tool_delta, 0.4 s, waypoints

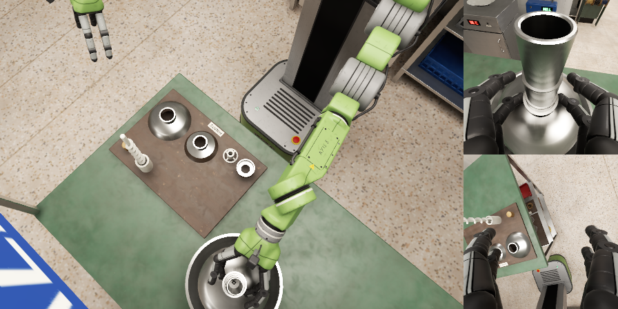R -352 779 569, -12 93 -35, -46 26 85, 126, tips 18 -74 147, 18 74 147, -18 74 147, -18 -74 147. L 9 823 -36, -45 54 -71, -84 0 54, 74, tips 19 46 147, 18 -45 147, -18 -32 147, -18 33 147. Base. Camera 1033, 1 95 31, 100 -1 0

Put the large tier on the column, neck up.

R500500500i500500500m500500500 L487500507500500500501t500499500i500500500m500514497r500486497 B500500500
